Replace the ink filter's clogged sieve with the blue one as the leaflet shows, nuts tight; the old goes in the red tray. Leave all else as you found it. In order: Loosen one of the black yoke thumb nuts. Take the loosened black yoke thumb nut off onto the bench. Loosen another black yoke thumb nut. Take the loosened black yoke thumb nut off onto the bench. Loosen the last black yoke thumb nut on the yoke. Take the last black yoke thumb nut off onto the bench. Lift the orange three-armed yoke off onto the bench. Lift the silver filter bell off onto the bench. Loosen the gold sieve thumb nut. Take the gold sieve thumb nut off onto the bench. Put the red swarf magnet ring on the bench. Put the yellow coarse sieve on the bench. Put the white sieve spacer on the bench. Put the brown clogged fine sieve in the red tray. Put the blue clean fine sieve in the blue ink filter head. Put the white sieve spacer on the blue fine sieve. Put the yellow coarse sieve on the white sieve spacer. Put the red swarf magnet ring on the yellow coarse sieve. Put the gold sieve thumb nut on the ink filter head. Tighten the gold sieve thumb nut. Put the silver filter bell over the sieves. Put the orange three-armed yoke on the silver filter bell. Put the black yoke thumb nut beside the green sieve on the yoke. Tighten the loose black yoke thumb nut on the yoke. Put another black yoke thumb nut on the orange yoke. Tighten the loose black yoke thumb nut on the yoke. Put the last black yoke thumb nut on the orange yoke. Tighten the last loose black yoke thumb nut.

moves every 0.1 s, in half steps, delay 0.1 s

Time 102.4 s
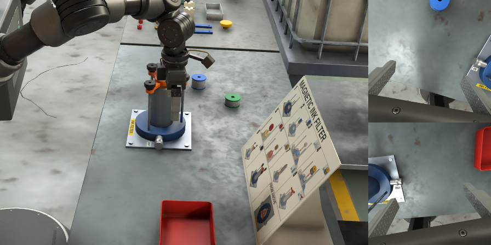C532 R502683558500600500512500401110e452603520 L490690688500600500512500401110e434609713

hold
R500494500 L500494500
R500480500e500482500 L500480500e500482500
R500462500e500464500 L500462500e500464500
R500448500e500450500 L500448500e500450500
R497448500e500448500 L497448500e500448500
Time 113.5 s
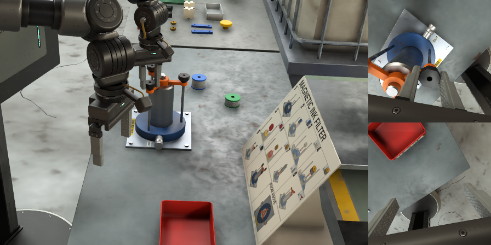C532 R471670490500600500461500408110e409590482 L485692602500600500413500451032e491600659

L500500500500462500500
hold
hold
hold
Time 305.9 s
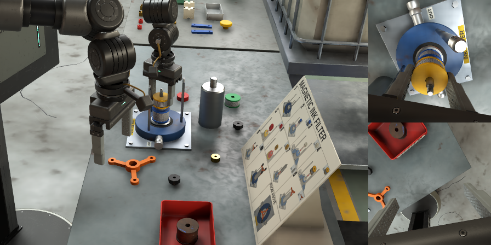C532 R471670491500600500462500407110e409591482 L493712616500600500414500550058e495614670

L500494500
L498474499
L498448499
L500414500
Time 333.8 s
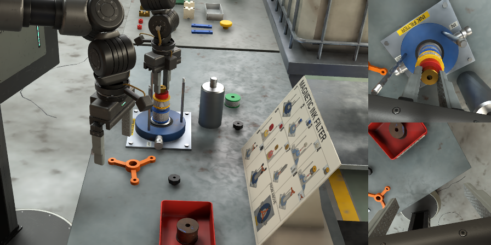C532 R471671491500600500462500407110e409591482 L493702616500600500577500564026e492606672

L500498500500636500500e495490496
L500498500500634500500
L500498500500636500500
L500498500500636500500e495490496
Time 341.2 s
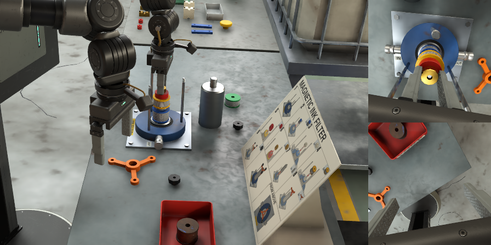C532 R471670491500600500462500407110e409591482 L493702616500600500486500401027e490602670

hold
hold
L500498500500474500500
L500498500500430500500e499500502
L500500500500390500500
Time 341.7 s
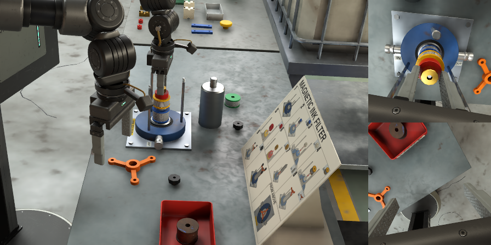C532 R471670491500600500462500407110e409591482 L493702616500600500490500401034e490602670

L500500500500372500500
L500500500500368500500e503506503
L502500501500368500500
L500500500500370500500
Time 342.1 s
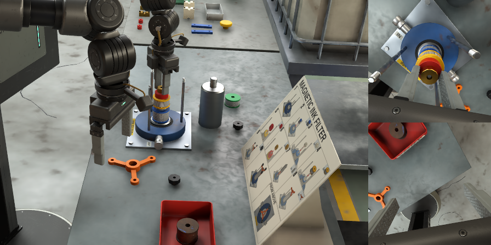C532 R471670491500600500462500408110e409591483 L493702616500600500563500422034e491604670

L499500502500370500500
L499500502500370500500e502504501
L500500500501368498500
L498498499501368498500
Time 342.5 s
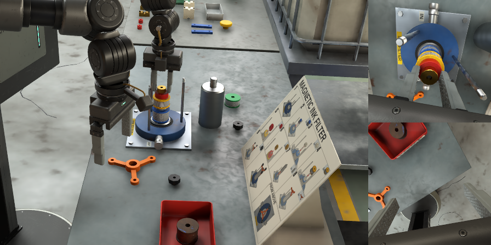C532 R471670491500600500462500407110e409591482 L493702616499600500600501497034e491605671

L498500499500370500500
L500500500498370499500e503508505
L502500501500370500500
L500500500500368500500
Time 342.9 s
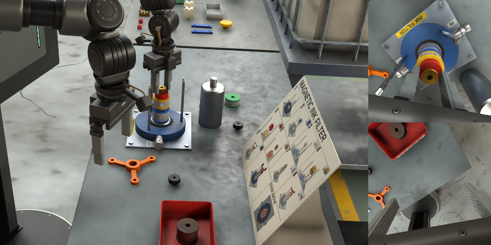C532 R471671491500600500462500407110e409591482 L493702616500600500567500574034e492607672

L498500499500368500500e503506503
L500500500500370500500
L500498500500370500500
L500500500500370500500e503506503
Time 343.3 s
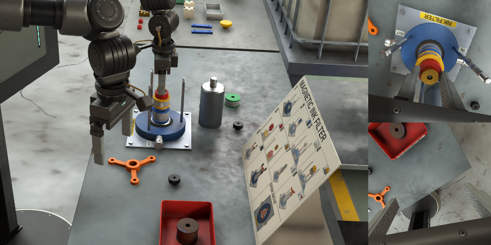C532 R471671491500600500462500407110e409591482 L493702616500600500487500599034e493608672

L500500500500370500500
L499500502500368500500
L499500502500368500500e502506501
L500500500500370500500
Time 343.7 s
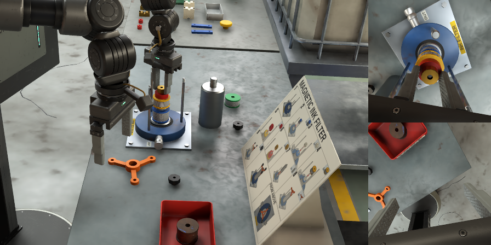C532 R471670491500600500462500407110e409591482 L493702616500600500416500554034e493610673

L500500500500370500500
L498500499500370500500e503508500
L500500500500370500500
L500500500500396500500
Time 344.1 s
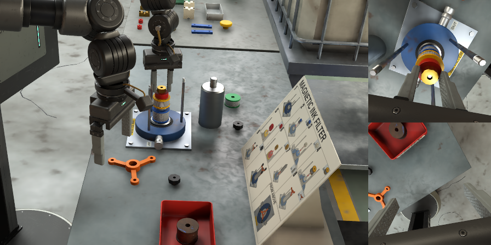C532 R471671491500600500462500408110e409591482 L493702616500600500404500471034e494611673

L500500500499442502500
hold
hold
hold
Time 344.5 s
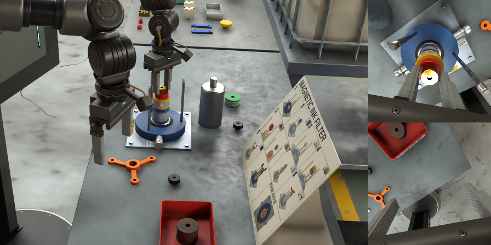C532 R471670491500600500462500408110e409591483 L493702616500600500428500430034e494612674

L499500502500500500466
hold
hold
hold
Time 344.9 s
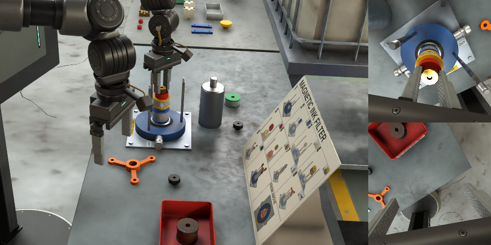C532 R471671491500600500462500407110e409591483 L493702616500600500428500430027e494612674

L500500500501526498500e498492496
L500500500501570498500
L500500500500608500500
L500500500500622500500e497490495
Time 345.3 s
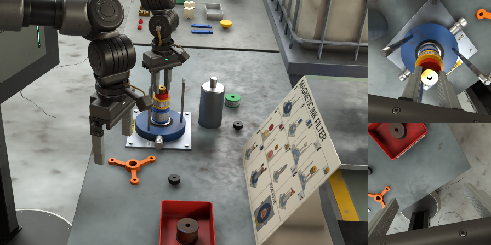C532 R471670491500600500462500407110e409591483 L493702616500600500412500453026e494612673

L500500500500624500500
L500500500500626500500
L500500500500626500500e497492497
L500500500500626500500
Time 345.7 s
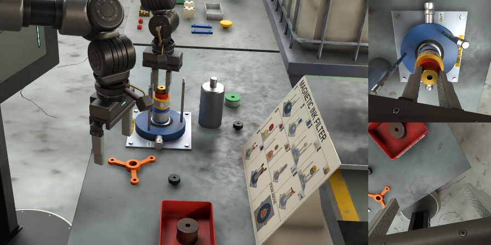C532 R471671491500600500462500407110e409591482 L493703616500600500405500533026e494610673

L500500500500626500500
L500500500500626500500e497492497
L500500500500626500500
L500500500500626500500
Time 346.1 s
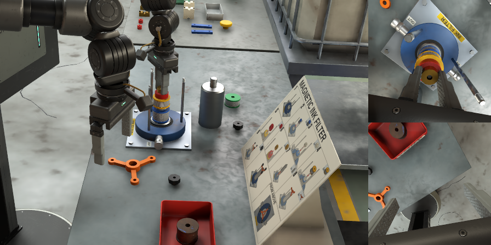C532 R471671491500600500462500407110e409591482 L493703616500600500461500592026e493609672

L500500500500624500500e497490497
L500500500500626500500
L500500500500626500500
L500500500500628500500e496492499
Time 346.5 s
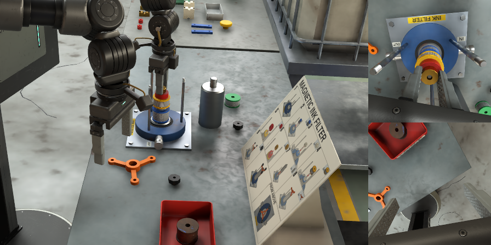C532 R471670491500600500462500407110e409590482 L493703616500600500541500591026e492607672

L500500500500626500500
L500500500500624500500
L500500500500626500500e497490497
L500500500500626500500
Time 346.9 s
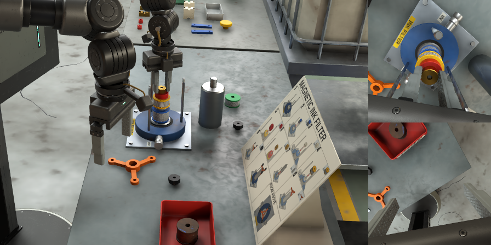C532 R471670491500600500462500408110e409591482 L493703616500600500595500531026e492606671

L500500500500618500500
L500500500500604500500
L500500500500594500500e495492496
L500500500500588500500
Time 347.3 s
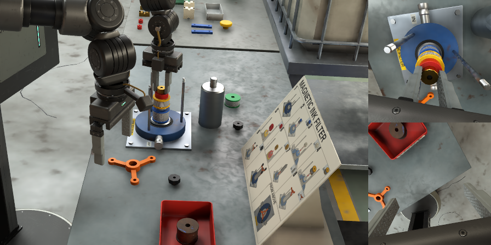C532 R471671491500600500462500407110e409591482 L493703616500600500590500457026e491605671

L500500500500588500500
L500500500500588500500
L500500500500570500500
L500500500500540500500
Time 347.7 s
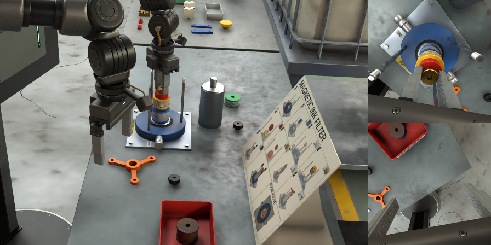C532 R471671491500600500462500408110e409591482 L493703616500600500553500415027e491604671

hold
hold
hold
L500500500500504500511
hold
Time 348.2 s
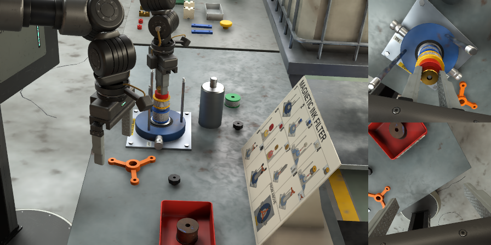C532 R471670491500600500462500407110e409591482 L493703616500600500544500410027e491604671

L500500500500502500500
hold
L500486500e493486499
L500466500e483472504
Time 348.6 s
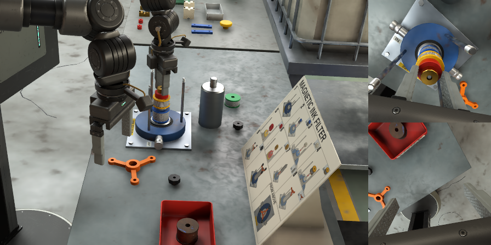C532 R471671491500600500462500407110e409591482 L493703616500600500543500410038e491604670

L500434500
L499406502500498500500
L516392506500492500503
L542400516500486500500
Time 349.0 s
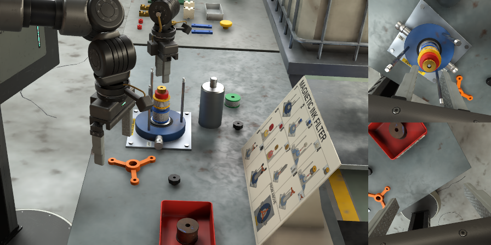C532 R471671491500600500462500408110e409591483 L494689616500600500544499410038e486597673

L574426528502480501500
L603454537502478501500e492488506
L620486542502476501500e507506495
L626512544500478500500e518520486
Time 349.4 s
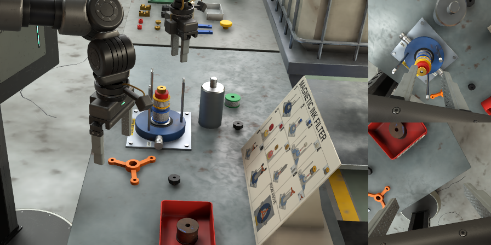C532 R471670491500600500462500407110e409591483 L508676622500600500555500416041e482591676

L618538542501478498500
L605562539501478498500
L578574529501480498500
L544574517500482497500
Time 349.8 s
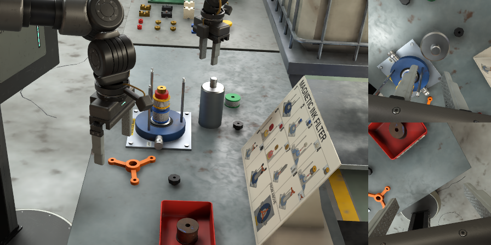C532 R471670491500600500462500407110e409591482 L530683629499600500567501426041e486596673

L517554507500488497500e522540506
Le513524506
L500506500
hold
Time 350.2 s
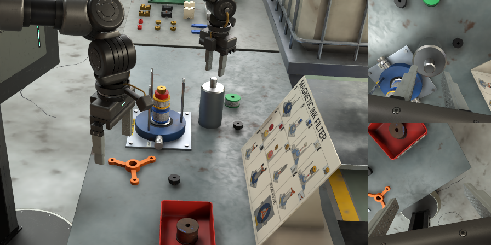C532 R471670491500600500462500407110e409591482 L534692631500600500572500430041e491604673

hold
L501524498
L498548499e516536503
L498562499e520550507
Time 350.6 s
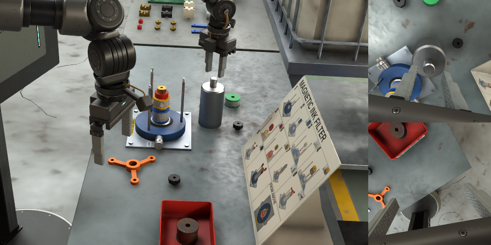C532 R471670491500600500462500407110e409591482 L534695631500600500572500430041e491605673

L500556500e517544507
L500536500
L499516502500500500460
L498500499
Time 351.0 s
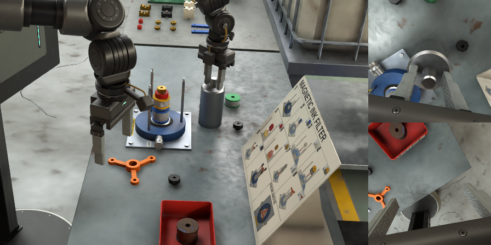C532 R471671491500600500462500407110e409591482 L534704631500600500572500430041e494613674

hold
hold
hold
hold
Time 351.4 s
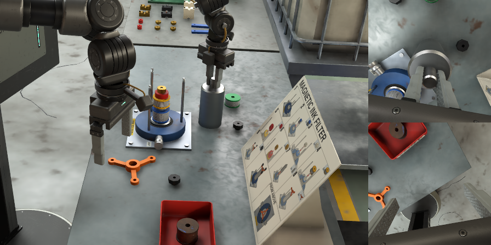C532 R471670491500600500462500407110e409591482 L534704631500600500572500430021e495613674

L500496500
L500476500
L500446500
L497404497
L493368496
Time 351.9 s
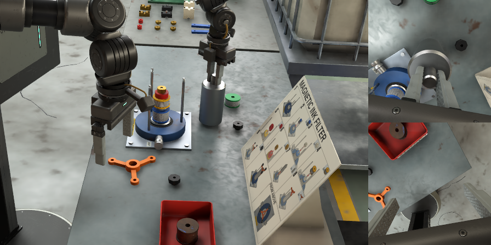C532 R472671491500600500462500407110e409591482 L534699631499600500572501430021e494611674

L485354492e460418488
L481350491e448406481
L474356490e440404477
L468356488e432402472
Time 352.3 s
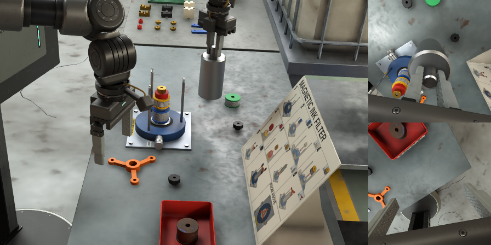C532 R471671491500600500462500408110e409591482 L531673630499600500572501430021e487597672

L454360483e423404470
L441364480e419410471
L425378474e417420480
L409394468e416428490
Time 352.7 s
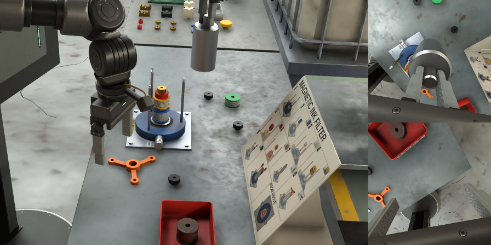C532 R471671491500600500462500407110e409591482 L522648627499600500572500430021e473579667

L393428462e428444509
L382462458e449466527
L391514463e486496541
L413558472e521524543
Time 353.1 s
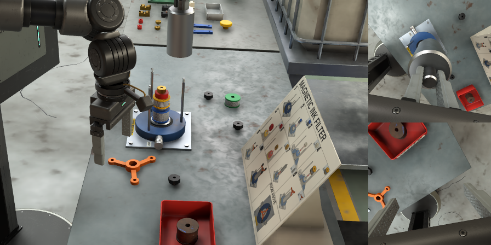C532 R471671491500600500462500407110e409591482 L502637619500600500572500430021e461569668

L449598485e552546535
L480612493e561552522
L496602499e555546511
L496574499e540536503
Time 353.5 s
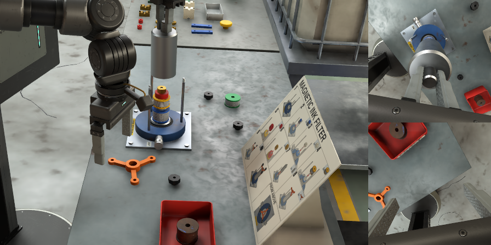C532 R471670491500600500462500408110e409591483 L494656616500600500572500430021e468575675

L496536499e521520500
L494510500e507508498
Le498498499
L497494500
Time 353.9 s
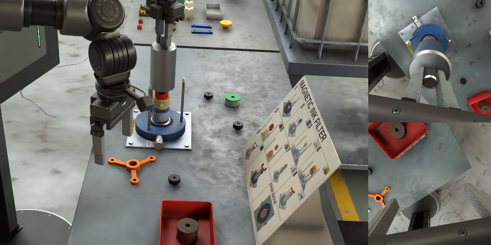C532 R471671491500600500462500407110e409591482 L493664616500600500572500430021e473581675

hold
hold
hold
L496500499
L496512499
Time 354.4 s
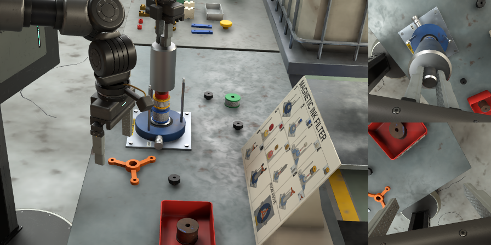C532 R471671491500600500462500407110e409591482 L493664616500600500572500430021e473581675

L497530500
L499550502
L499568502e531532492
L497578500e535538488
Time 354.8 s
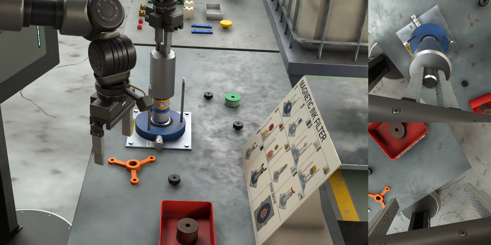C532 R471671491500600500462500407110e409591482 L493672616500600500572500430021e476584675

L497582500e536544484
L497584500e536546484
L497572500e532542485
L497552500e522530484
